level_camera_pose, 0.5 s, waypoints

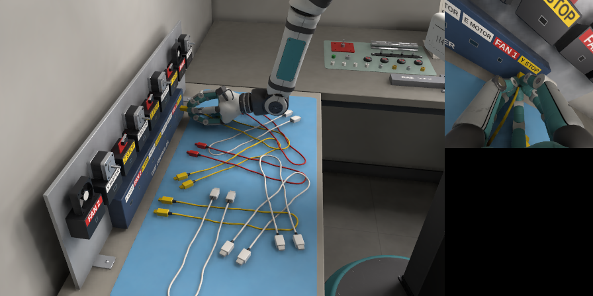R -94 643 1082, -96 21 17, 23 30 93, 6, tips 0 -11 148, 13 -4 147, 7 10 148, -6 9 148, -12 -4 148. Camera 688, -1 59 81, 100 1 0
R476661520404521517523530593006t500500500i500500500m500500500r500500500l500500500

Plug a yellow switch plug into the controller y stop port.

R473660521404521517523530593000t500512498i491503497m495494497r509489498l514505498
